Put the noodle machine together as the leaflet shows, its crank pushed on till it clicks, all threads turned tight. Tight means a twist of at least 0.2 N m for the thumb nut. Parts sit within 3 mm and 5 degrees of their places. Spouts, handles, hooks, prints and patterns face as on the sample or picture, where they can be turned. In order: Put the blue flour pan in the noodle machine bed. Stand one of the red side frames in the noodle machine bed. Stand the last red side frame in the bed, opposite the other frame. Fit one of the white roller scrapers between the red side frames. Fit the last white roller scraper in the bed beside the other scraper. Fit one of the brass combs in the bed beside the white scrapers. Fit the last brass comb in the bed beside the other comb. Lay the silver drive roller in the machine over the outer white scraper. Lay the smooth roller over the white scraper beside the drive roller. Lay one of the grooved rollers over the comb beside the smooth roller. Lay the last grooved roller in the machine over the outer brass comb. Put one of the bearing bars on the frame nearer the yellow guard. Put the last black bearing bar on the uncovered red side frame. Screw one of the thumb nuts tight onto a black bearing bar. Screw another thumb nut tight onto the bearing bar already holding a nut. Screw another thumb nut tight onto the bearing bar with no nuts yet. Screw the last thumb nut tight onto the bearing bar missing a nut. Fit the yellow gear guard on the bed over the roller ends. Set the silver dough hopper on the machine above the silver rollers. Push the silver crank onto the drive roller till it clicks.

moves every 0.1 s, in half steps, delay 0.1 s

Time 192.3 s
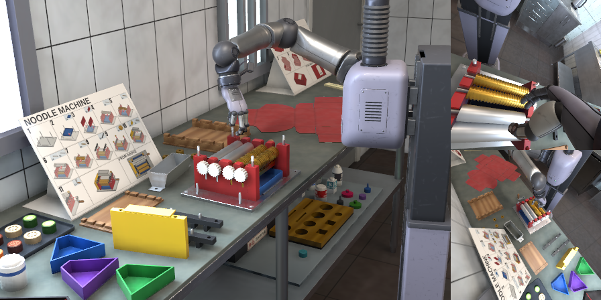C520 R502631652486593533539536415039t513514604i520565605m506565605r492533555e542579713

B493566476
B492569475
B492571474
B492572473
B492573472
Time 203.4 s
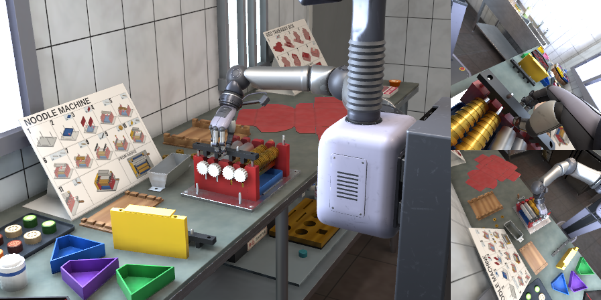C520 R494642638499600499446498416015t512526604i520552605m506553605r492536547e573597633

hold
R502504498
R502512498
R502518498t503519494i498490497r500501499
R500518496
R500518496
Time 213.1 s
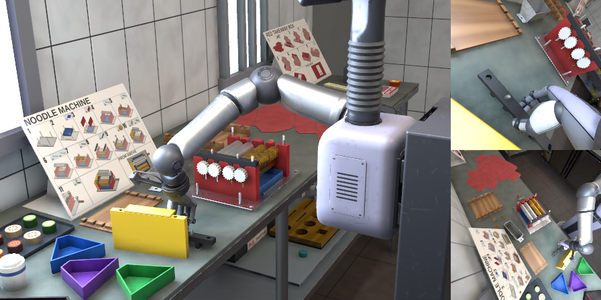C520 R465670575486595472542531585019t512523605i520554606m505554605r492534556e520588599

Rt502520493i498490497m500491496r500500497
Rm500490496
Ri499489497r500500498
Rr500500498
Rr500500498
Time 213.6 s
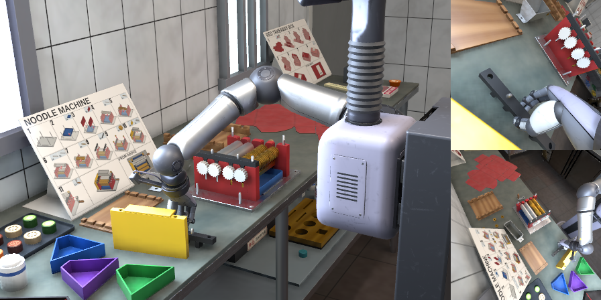C520 R465670575486595472542531585016t512526604i520554605m506554605r492534552e520588599

hold
R500496498r500500498
R500478498
R500454498
R500420500500494500500r500501498
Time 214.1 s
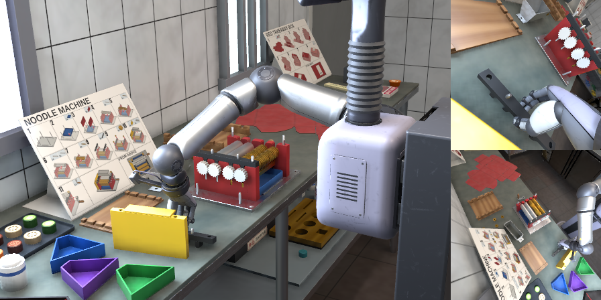C520 R465669575486595472542531585016t512526604i520554606m506554605r492534550e520588599

R502392500500488500500e525446505
R502368500500482500500e531440507
R502356498500476500500e535438504
R502354504500470500500r500501499e539438506
R507364511502464500500e541444508
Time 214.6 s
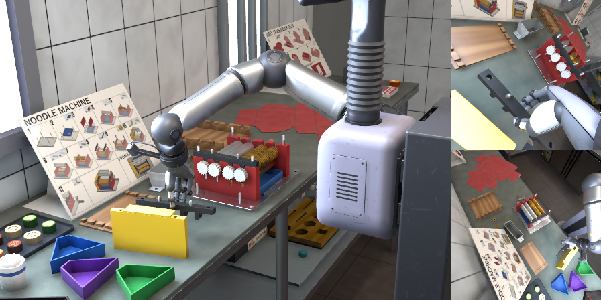C520 R464649576489595471535531588016t512526604i520554606m506554605r492535548e525578600

R515396529500460500500
R523432544500454500500
R530466555500450500500
R533484561500448500500
R533494563500448500500e558506556
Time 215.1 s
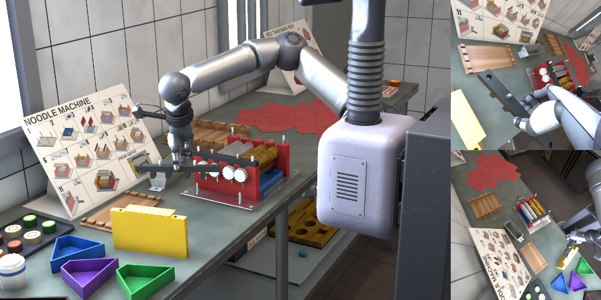C520 R468629582497595469508531595016t512526604i520554606m506554605r492536547e535569605

R533498563500448500500e560514556
R533498563500448500500e562516554
R533500565502448500500e564518551
R533498565502448500500
R535498563502448500500
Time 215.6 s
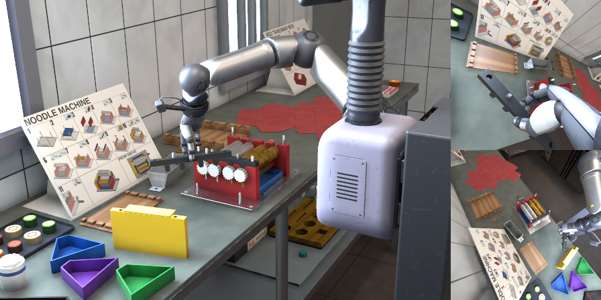C520 R475629596509595470471531591016t512526604i520554606m506554605r492536547e549572618

R535498563500448500500
R535498563500448500500
R533498563500448500500
R533498563500446500500
R533498561500446500500e557534528
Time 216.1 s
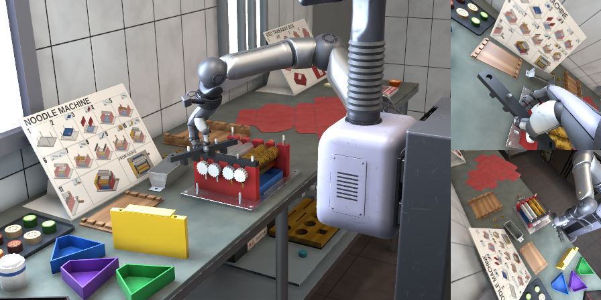C520 R482629609519595475441531574016t512526604i520554606m506554605r492536547e562576625

R533498561502446500500
R535498561502448500500
R535498563502448500500
R535498563500448500500
R535498563500448500500
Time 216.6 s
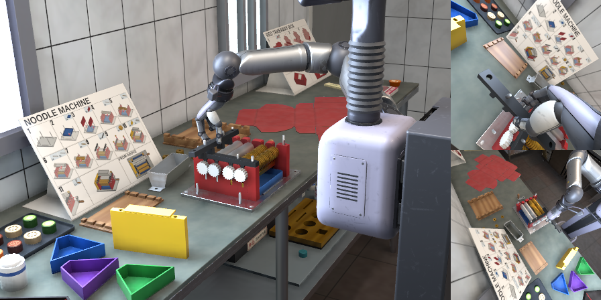C520 R488629621526595483420531551016t512526604i520554606m506554605r492536547e571581628

R533498561500448500500
R535498561500446500500
R535498561500446500500
R535498561500446500500
R535498563502448500500
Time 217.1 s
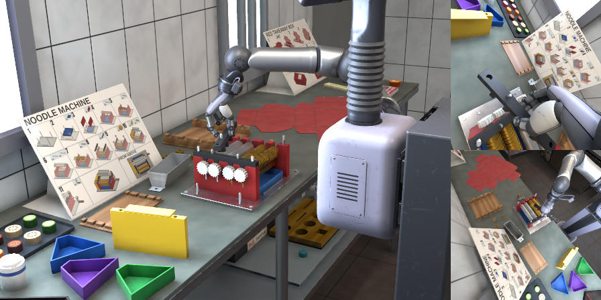C520 R495629634530595493407531519016t512526604i520554606m506554605r492536547e578586630

R535498563502448500500
R535498563502448500500e509520505
R535498561500446500500
R535498561500446500500
R535498561500446500500
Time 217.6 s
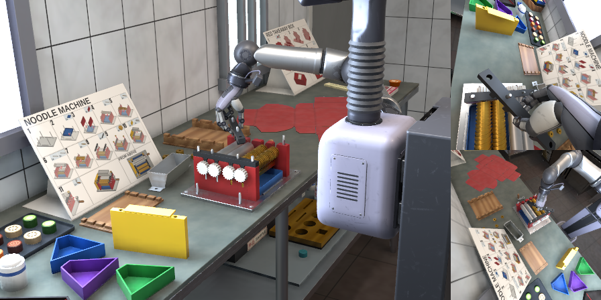C520 R502629648531595504406531485016t512526604i520554606m506554605r492536547e581590631

R535498561502448500500
R535498561502448500500
R537498560502448500500
R537498562500446500500
R537496562500446500500
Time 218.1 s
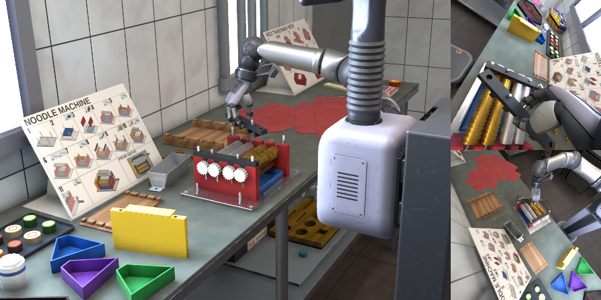C520 R510629662526595516419531450016t512526604i520554606m506554605r492536547e577591632

R535498561500446500500
R534506559502448500500
R532514553502450500500
R524528540502458500500
R517534526500468500500
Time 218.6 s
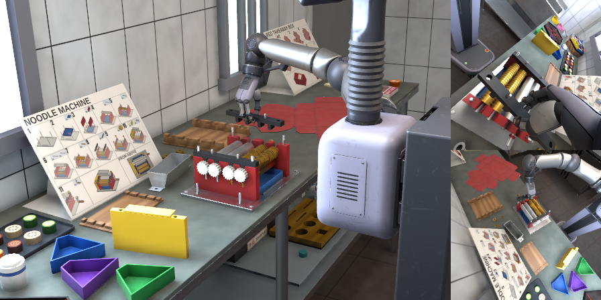C520 R516631675519595524442531425016t512526604i520554606m506554605r492536547e569592631

R509530513
hold
hold
hold
R502498496502500500500
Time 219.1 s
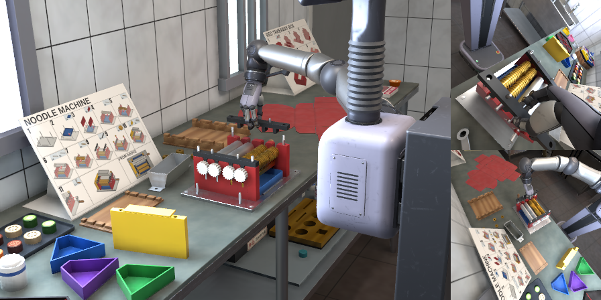C520 R518635678516595526450530419016t512526604i520554606m506554605r492536547e567593631

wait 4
Rt502517494i498489496
hold
R500496496
hold
hold
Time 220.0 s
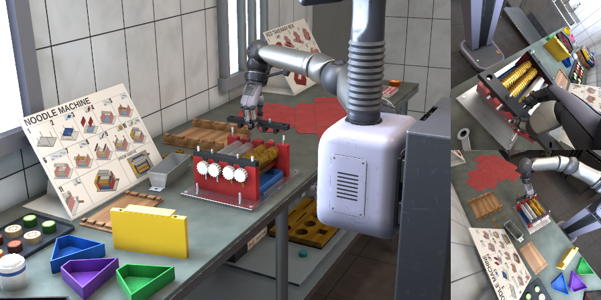C520 R518635677516595526450531419016t512526604i520553605m506554605r492536547e568593631

R500500496492500505500
R500506498485500508500
R500514498481502510500
R500520500483502510500
R500516498
hold
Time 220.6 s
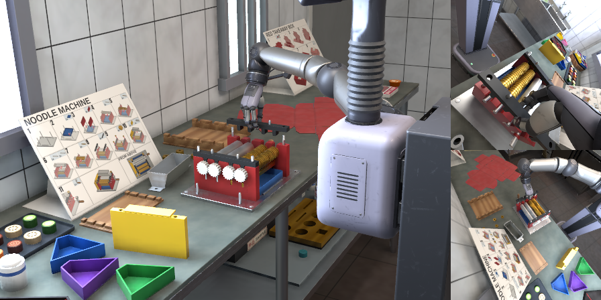C520 R517638677512598517448521417016t512526604i520553605m506554605r492536547e564596631

R502502496
hold
hold
hold
R502504498
R502512498
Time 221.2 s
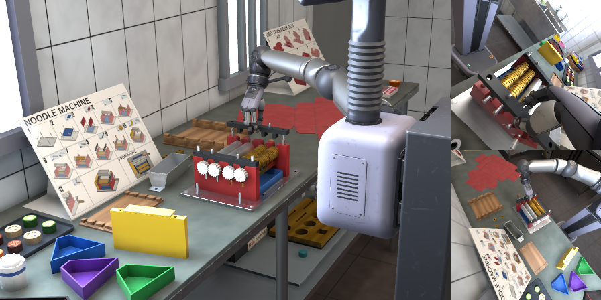C520 R517639677511598516448519417016t512526604i520553605m506554605r492536547e564596631

R502518498
R502516498
R500510498
hold
hold
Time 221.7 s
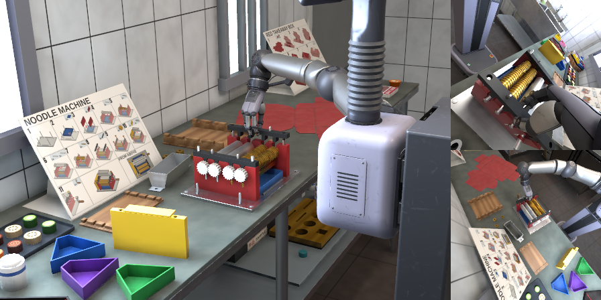C520 R518642677511598516448519417016t512526604i520553605m506554605r492536547e565597632

hold
hold
R502504496
R502510496
R502516496
R502518498
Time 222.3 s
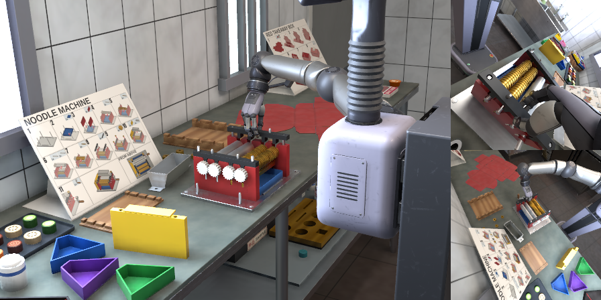C520 R518644677511598516448519417016t512526604i520553605m506554605r492536547e565598632

R500518498
R500516498
R500510496
hold
hold
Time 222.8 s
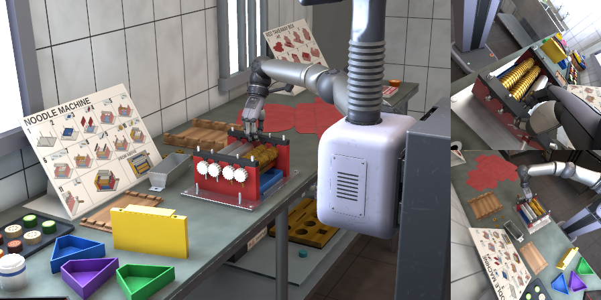C520 R517647677510598516448519417015t512525604i520553605m505553604r492536547e565599632

hold
hold
hold
hold
hold
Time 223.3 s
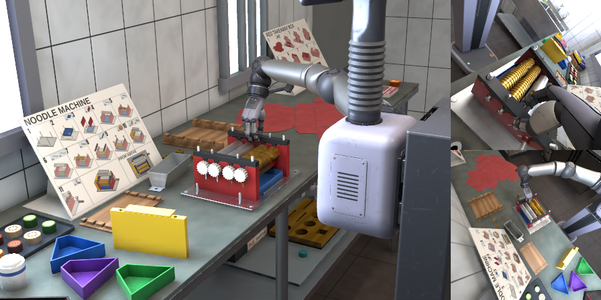C520 R518647677510598516448519417015t512525604i520553605m505552604r492536547e566599632

Rm499493498
R500502498t501509498i499495499m500497499
Rt500499500i500501500m500499499
Rt500498500i500501500m500501499
Rt500497500i500503500m500502500
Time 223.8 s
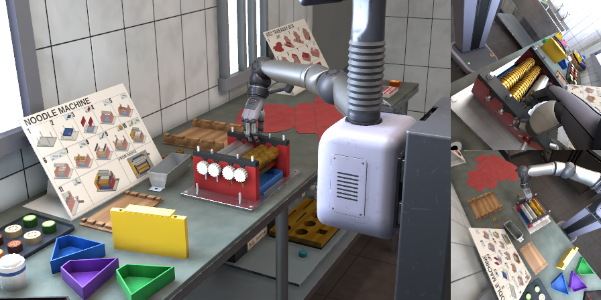C520 R517647677511598516448519417018t512524604i520554605m505554605r492536547e565599632

Rt500497500i500503500m500503500
hold
Ri500502500m500502500r500499502
Rm500502500r500499504
R502486498i500501500r500499505
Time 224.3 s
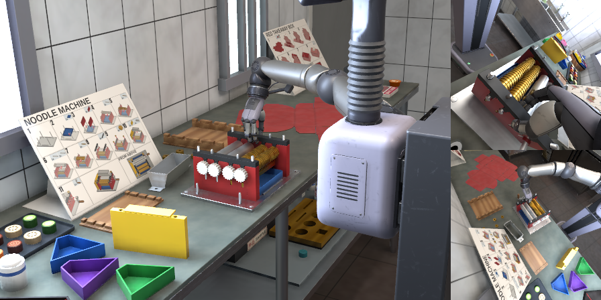C520 R517647677511598516448519417025t512521604i520557605m505557605r492536548e565599632

R502466498500502500500i500501500r500499505
R500436496498510502500r500499504
R497408494494520505500r500499503
R492402485491532507500e520476498
R485418469491540509500r500500501e547480505
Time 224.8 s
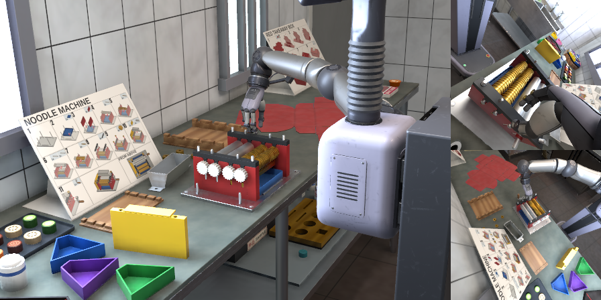C520 R517638677510599514443517420026t512520604i520558605m505558605r492534554e565596632

R482444460491538509500e565494505
R481468458493532507500e559498506
R484484465495522507500e541500506
hold
Rm500500501
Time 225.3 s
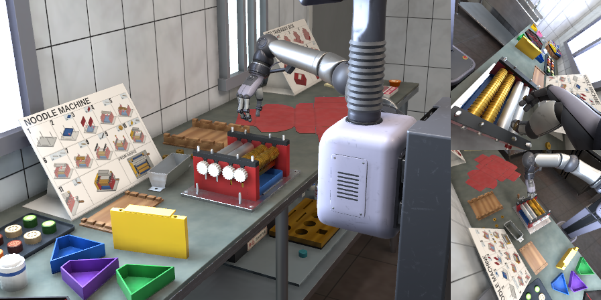C520 R514629670508600506425510434026t512520604i520559605m505558605r492534555e576594632

hold
hold
hold
B500498502
B499493506
B498485512
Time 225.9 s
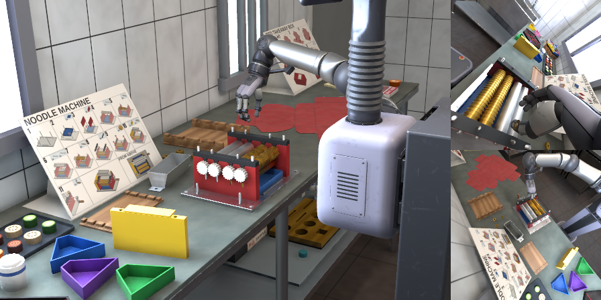C520 R513628670507600506425509435026t512520604i520559605m506558606r492534555e576594633

B497477518
B496469523
B495463529
B495457534
B495451539
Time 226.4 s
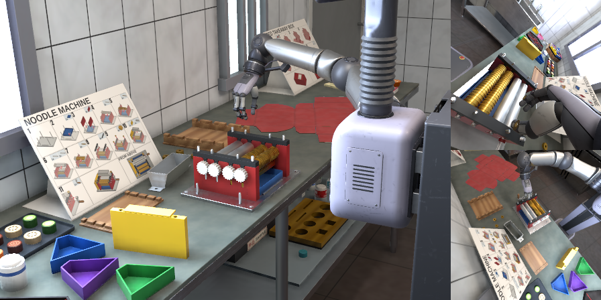C520 R511629677507600506431509429026t512520604i520559605m506558606r492534555e576594643

B495445543
B494440547
B494436551
B493432554
B493429556
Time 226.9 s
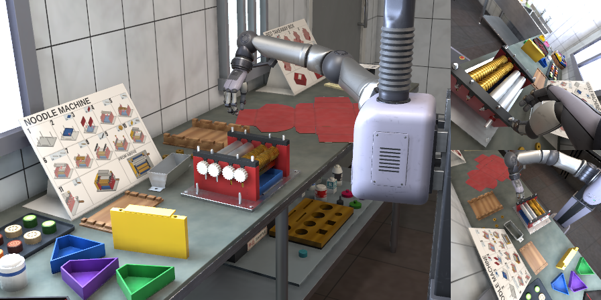C520 R502629690505600508445509417026t512520604i520559605m506558606r492534555e572594671

B493427557
B494427558
B494426558
B494426558
B493428557
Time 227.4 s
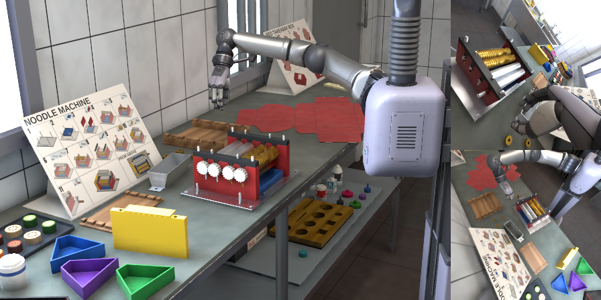C520 R489629704503600509464509407026t512520604i520559605m506558606r492534555e562594700

B493430556
B494433553
B494436551
B494440547
B494445543
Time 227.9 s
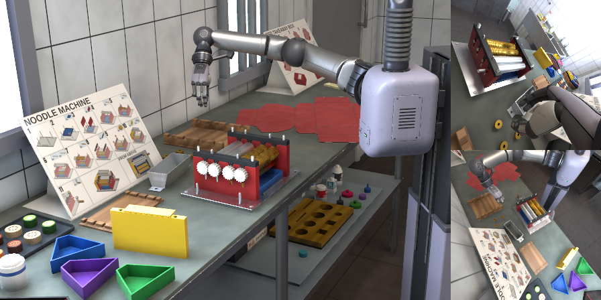C520 R476629714502600509483509402026t512520604i520559605m506558606r492534555e548594724

B495451539
B496457534
B496464529
B496471524
B497478518
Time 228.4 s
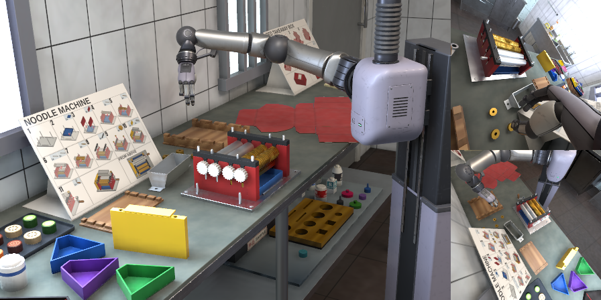C520 R467629718501600509494509401026t512520604i520559605m506558606r492534555e539594736

B498485512
B499493505
hold
hold
hold
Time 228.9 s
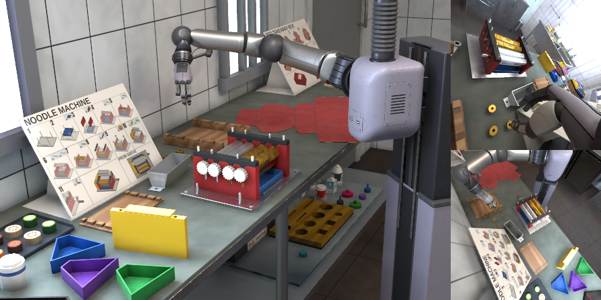C520 R465629719500600509497509400026t512520604i520559605m506558606r492534555e535594739

hold
R505520493498500500500t500498500i500501500m500502500
R510542485496498500500t500497500i500503500m500503500
R515576474494498501500
R519602468490496501500
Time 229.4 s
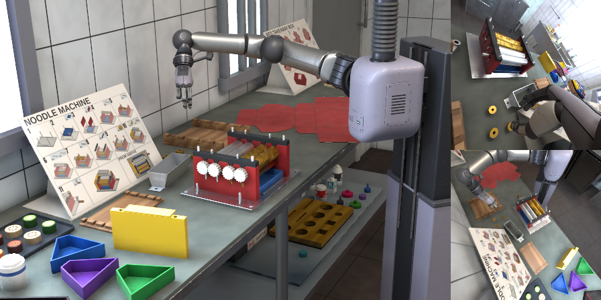C520 R465632718500600508497508400030t512518604i520560605m506560606r492534555e536595740

R520618466488496501500
R519620470488496499500
R516604476490496499500
R510580485
R505548491
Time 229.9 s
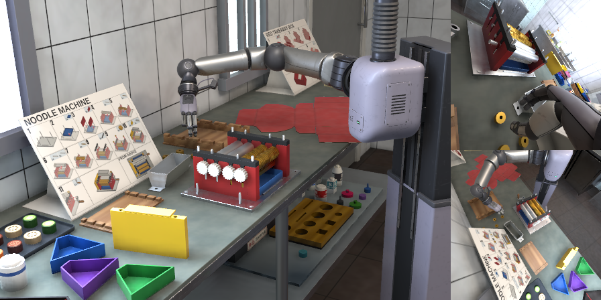C520 R469656712501600501500501400032t512517604i520561605m506561606r492534555e538603744

R504522496
hold
hold
hold
R502520498
R502540498498498502500
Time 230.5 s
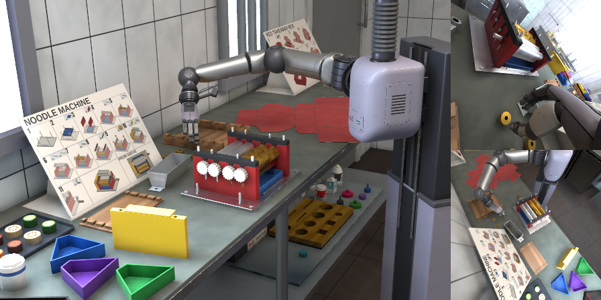C520 R469659711500600500500500400032t512517604i520561605m506561606r492534555e538604744

R502556498
R500560498
R500554498
R502546498
R502530498
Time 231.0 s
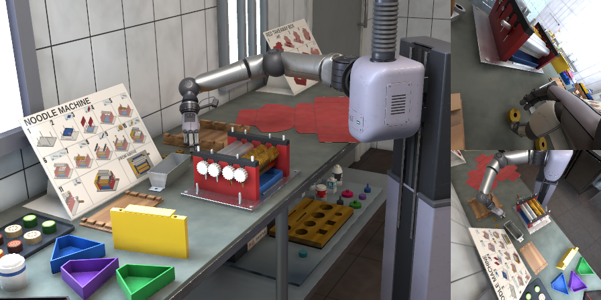C520 R469670711500600499501499400032t512517604i520561605m506561606r492534555e536608742

hold
hold
hold
hold
Rt501505500i500495500m500495500
Rm500494500
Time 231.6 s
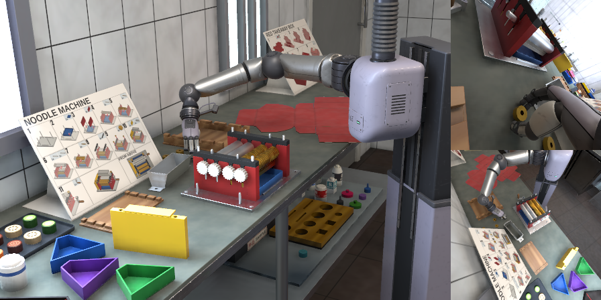C520 R469673711500600499501499400030t512518604i520561605m506560606r492534555e536609742

Rt501505500i500494500m500494500
Rt500504500i500494500m500494500
Rt500499500i500494500m500496499
Rt500503499i500498499
Rt501511497i499497498m500496497r500500498
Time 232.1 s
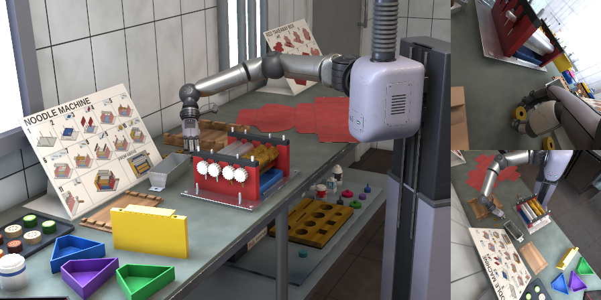C520 R469673711500600499501499400022t512520605i520554606m506554605r492534555e536609742

Rt502519495i499495498m499494497
Rt502518495i499493498r500500497
Ri499492498m499493498
Ri499491497r500500498
Rr500500498
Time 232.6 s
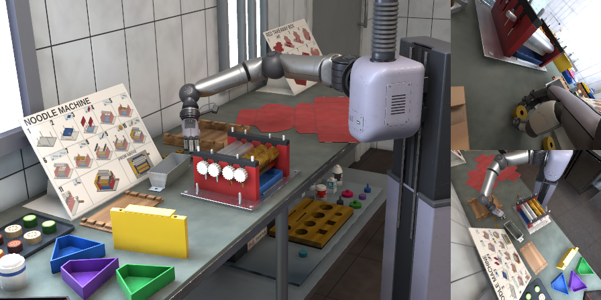C520 R469673711500600499501499400018t513524604i520555605m505553605r492534552e536609742

Rr500500498
hold
Rr500500498
R502488498
R502468498e507496505
R502440498500498500500t501516495r500501499e509490509
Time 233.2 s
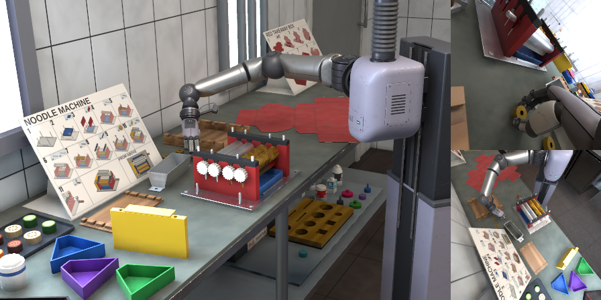C520 R469672711500600499501499400018t513524604i521555605m505553605r492534549e536608742

R502412500500490500500
R502388500500482500500
R502368498500474500500r500501499
R507362489500468500500
R514362476500462500500
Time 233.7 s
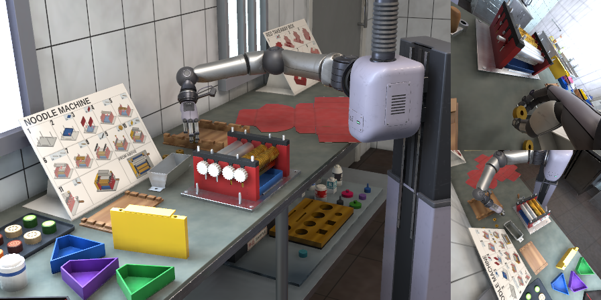C520 R469656711500600499509499400018t512524604i521555605m505553605r492535548e536604742

R525378455502456500500
R535400432502452500500
R547430409500450500500
R557458391500450500500
R563478379500450500500e484496480
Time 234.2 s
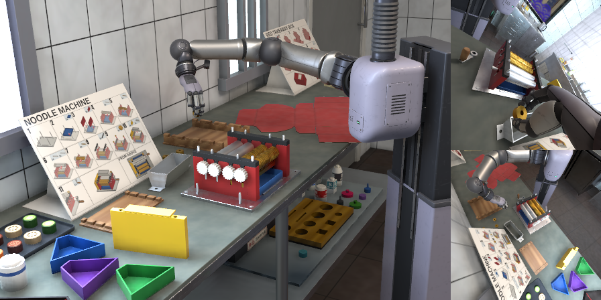C520 R473633702500600499537500407018t512524604i521555605m505553605r492536547e533596738

R567490372500452500500e479500474
R569496370500452498500e476498466
R568498368500452498500
R568498368498450498500t503516495i498490497m501493497
R568498368498450500500
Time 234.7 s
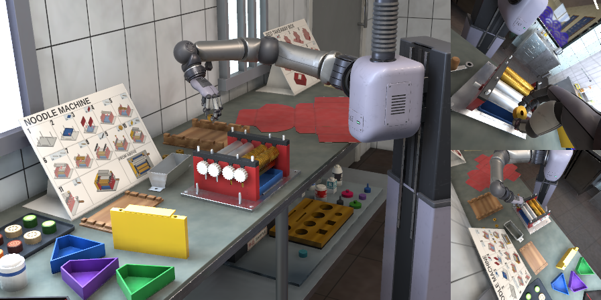C520 R487631675500600500569500427018t512524604i521555605m505553605r492536547e528594730

R568498368498452500500
R568498368500452500500
R568500368500452500500e464496407
R568500368500452500500
R567506372498452500500
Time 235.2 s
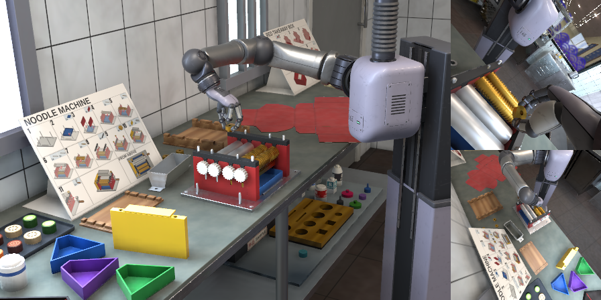C520 R499631651500600499587499451018t513523604i520554605m506553605r492536547e522592717

R564514381498452500500
R556524399498456500500
R540532427500466500500
R526532457500476500500
R512522481
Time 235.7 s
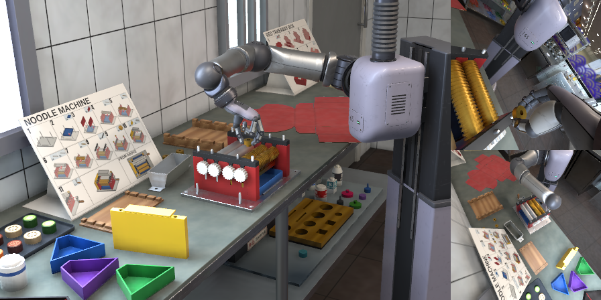C520 R511635628501600499598499483018t513523604i520554605m506553605r492536547e518593695

hold
hold
hold
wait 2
R502506498
R504514498502500498500
